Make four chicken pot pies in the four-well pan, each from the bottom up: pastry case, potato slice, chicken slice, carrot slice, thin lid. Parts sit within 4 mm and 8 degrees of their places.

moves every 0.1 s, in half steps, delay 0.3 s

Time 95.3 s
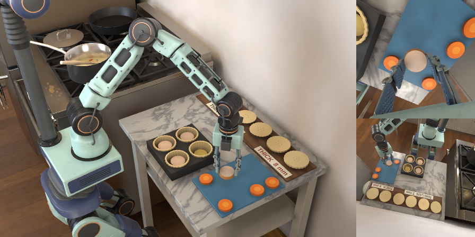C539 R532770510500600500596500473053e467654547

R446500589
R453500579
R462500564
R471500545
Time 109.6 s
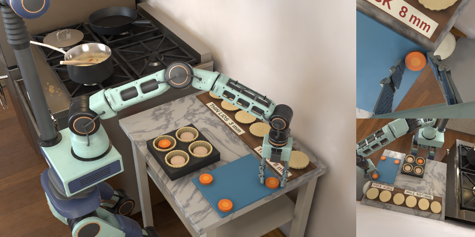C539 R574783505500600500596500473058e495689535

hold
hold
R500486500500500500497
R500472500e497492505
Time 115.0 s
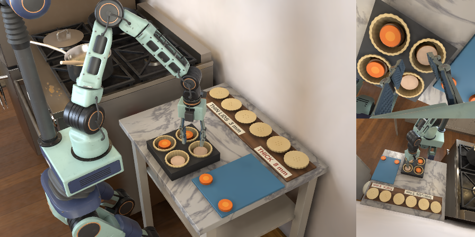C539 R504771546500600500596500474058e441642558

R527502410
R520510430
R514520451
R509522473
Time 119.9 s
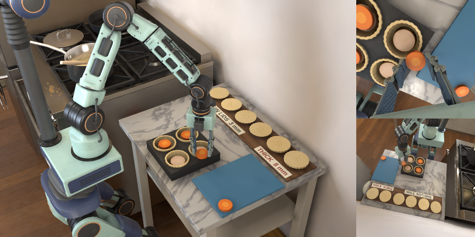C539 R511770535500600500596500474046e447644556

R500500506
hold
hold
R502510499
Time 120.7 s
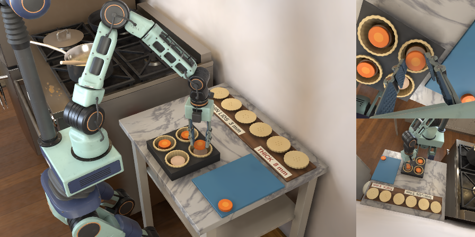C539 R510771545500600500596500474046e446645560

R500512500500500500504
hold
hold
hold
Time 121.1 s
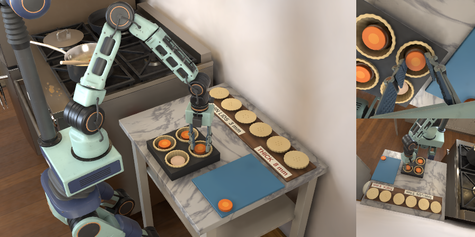C539 R510776545500600500596500474046e448647561

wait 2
R500488500
R500476500
R500474500
R499480498500500500508
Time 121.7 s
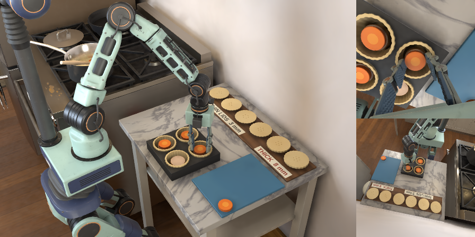C539 R510776545500600500596500474050e448647561

R504488484
R510496468
R517500448
R522500428
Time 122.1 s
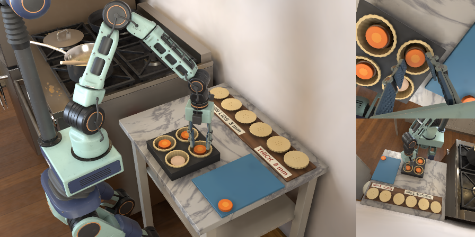C539 R510772545500600500596500474051e445645560

R525500410
R529502401
R530502398
R530500397
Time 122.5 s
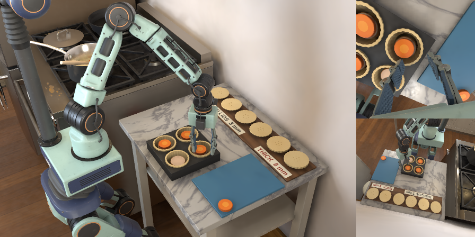C539 R514771534500600500596500473058e450646556

R530500398
R530500397
R529500399
R526502406
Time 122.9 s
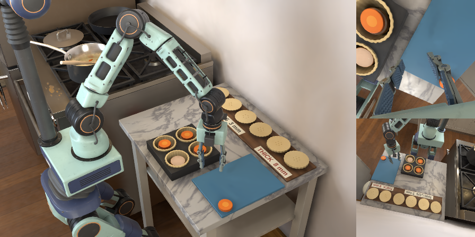C539 R520771512500600500596500473058e460649548

R524510421
R519520441e534530474
R511522464
R505520482
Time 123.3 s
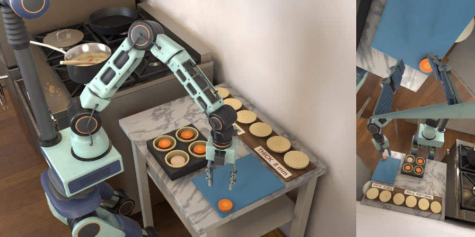C539 R527771489500600500596500473058e471655537

R502512493
hold
hold
hold
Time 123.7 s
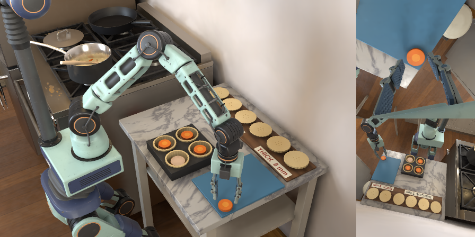C539 R530776480500600500596500473058e477660533

R498510501
R498522501
R498526501
R498524501
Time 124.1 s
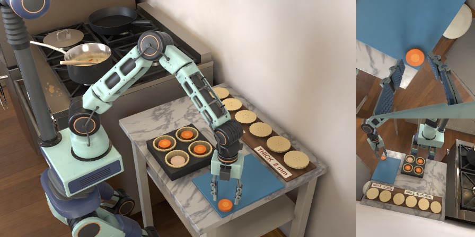C539 R530776480500600500596500473058e477660533

R500518500
R502512499
hold
hold
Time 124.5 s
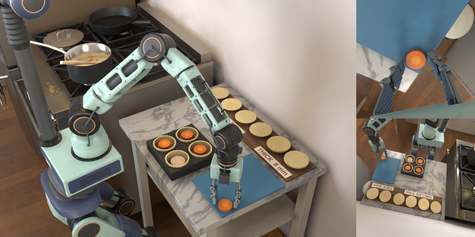C539 R529782480500600500596500473058e479662532

R498500501500500500486
hold
hold
hold
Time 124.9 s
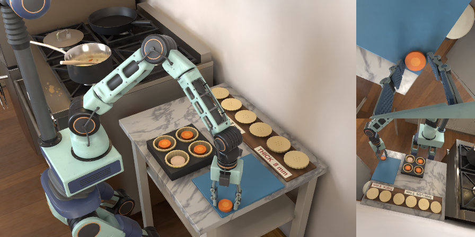C539 R530783480500600500596500473058e479663532

hold
hold
R500486500500500500497
R500470500
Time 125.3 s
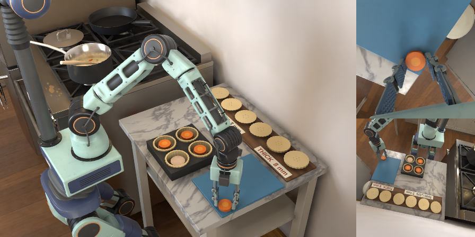C539 R529783480500600500596500473047e479663532

R497452505
R491444513
R478454527
R466474542
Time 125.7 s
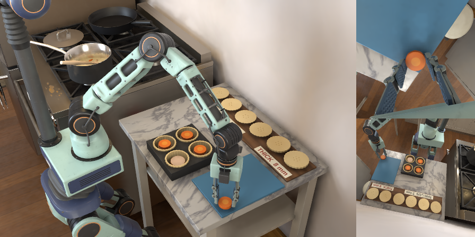C539 R529778480500600500596500473046e478661532

R450490561
R439496574
R433498582
R434500584
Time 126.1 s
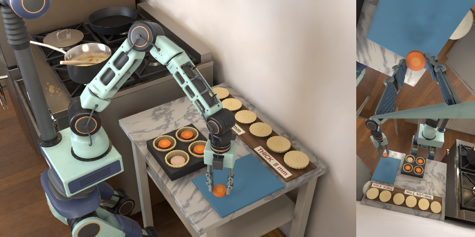C539 R524770488501600500596499473046e470654537

R430500585
R430500585
R434500584
R437500581
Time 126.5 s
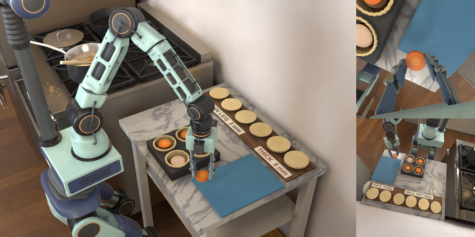C539 R509770506501600500596499473046e455645544

R441500572
R451500557
R469500539
R482500524
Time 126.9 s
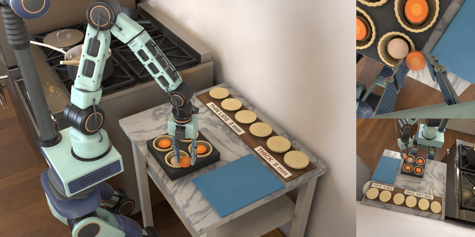C539 R494770524501600499596499473046e438638546

R491500511
hold
hold
hold
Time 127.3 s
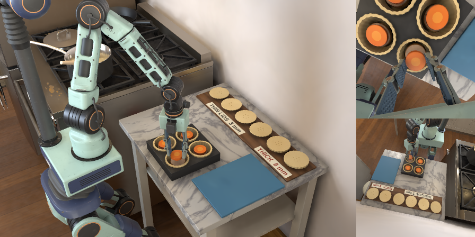C539 R487770532500600500596500473046e430635544

R503510503
R504520505
R503526503
R500524500
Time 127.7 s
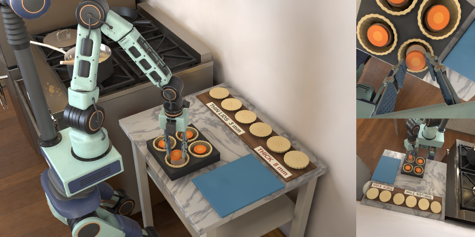C539 R487770532500600500596500473046e430635544

R500518500
R500512500500500500504
hold
hold
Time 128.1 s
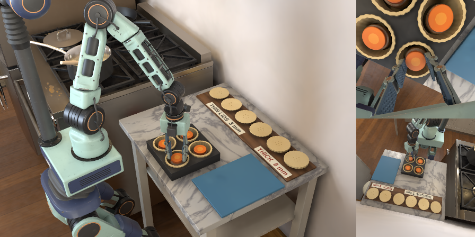C539 R488776532500600500596500473046e435637548

hold
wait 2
R500488500
R500476500500500500540
R501472502500500500540e477490492
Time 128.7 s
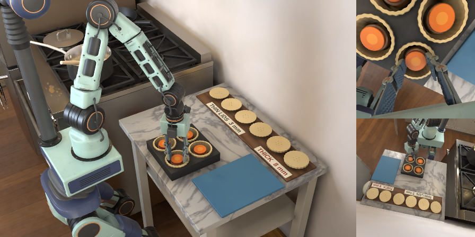C539 R488777533500600500596500473050e436638549

R505478503500500500540e485494498
R522488513500500500540
R539498521500500500528
R560502531
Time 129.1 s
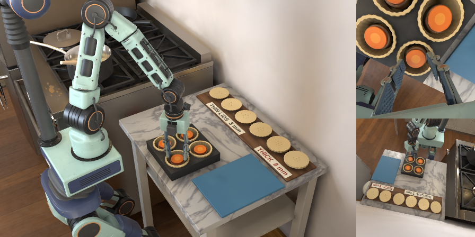C539 R488773533500600500596500473060e433636547

R576500542
R588500549
R593502551
R593502551
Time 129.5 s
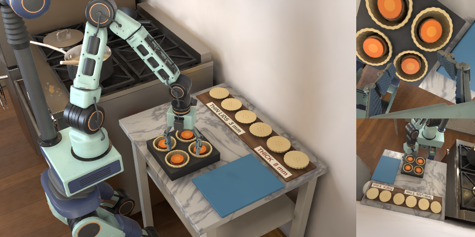C539 R496771537500600500596500473101e437639552

R593500553
R595500553
R595500551
R595500553
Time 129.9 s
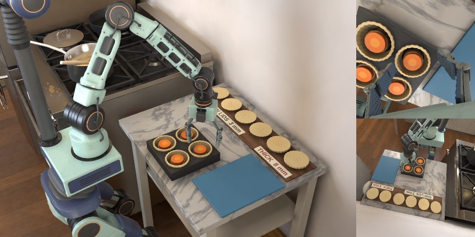C539 R519771550499600499596500473101e452651565

R595500551
R597500552
R595502551
R593500551
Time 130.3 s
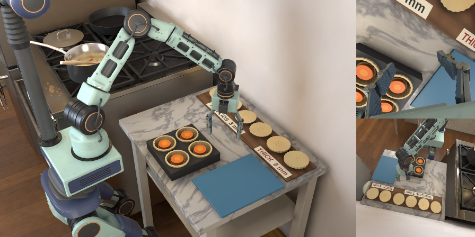C539 R537771560499600499596501473101e461660570

R593502551
R582514544
R568526536
R546528525
